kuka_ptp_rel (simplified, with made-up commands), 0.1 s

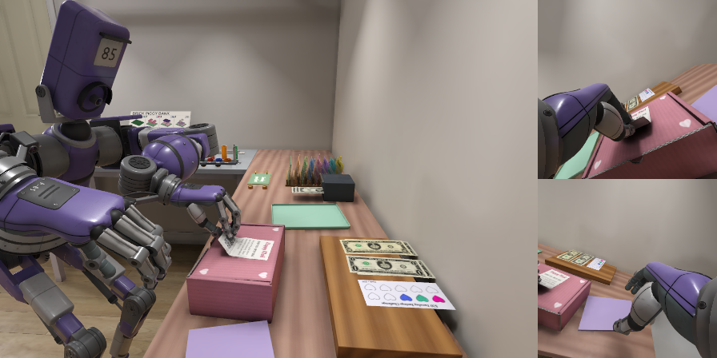R joints 141 68 -88 85 102 -52 11, 645 -321 971, 19 32 -93, 96 16 25, 64, tips 15 8 125, 21 86 125, 4 87 126, -13 87 122. L joints 132 3 -96 92 29 -101 104, 631 -70 889, 49 12 -86, -82 -27 -51, 0, tips 15 -38 124, 21 -50 125, 4 -54 125, -12 -51 121. Torso joints 242. Base. Camera 909 -542 1170, -35 89 -29, 93 37 0

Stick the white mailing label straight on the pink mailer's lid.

R: GRIP(63.4)
L: PTP_REL {A1 -0.01, A2 0.01, A3 -0.01, A4 0.05, A5 -0.01, A6 -0.03, A7 0.03}
L: GRIP(12.3)
L: SET_thumb({thumb_x -0.1, thumb_y 4.1, thumb_z 0.4})
L: SET_index({index_x -0.2, index_y -5.9, index_z -0.5})
L: SET_middle({middle_x 0.0, middle_y -2.7, middle_z 0.2})
L: SET_ring({ring_x 0.0, ring_y -3.3, ring_z 0.0})
